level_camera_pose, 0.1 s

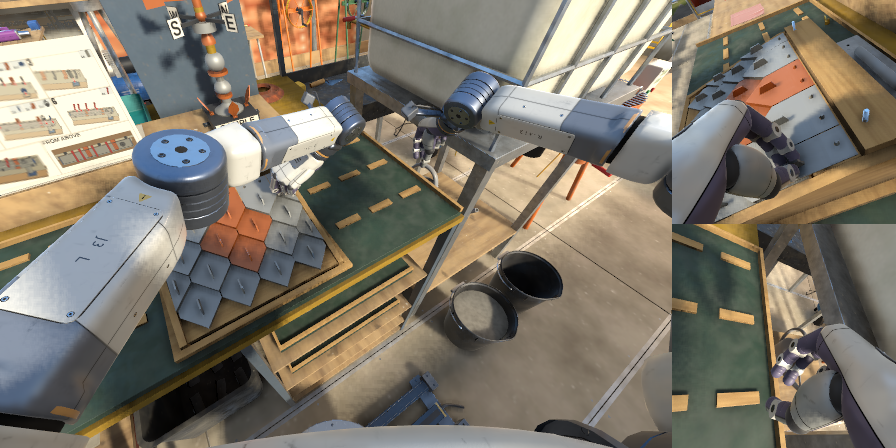R 220 417 583, 0 100 0, -3 0 100, 20, tips 15 29 124, 24 64 125, 6 64 125, -10 40 66, -22 39 59. L -125 448 510, -23 94 26, 82 5 57, 0, tips 15 -39 124, 23 -53 125, 6 -54 124, -10 -43 56, -22 -42 51. Base. Camera 559, 0 76 65, 100 0 0
R555604396500600500497500600020t500500500i500500500m500500500r500500500l500500500 L469612377477594526582505557000t500500500i500500500m500500500r500500500l500500500 B500500500

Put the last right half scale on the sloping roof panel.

Rr500500499 L469612377477594526582505557003t500503500i500497500m500497500
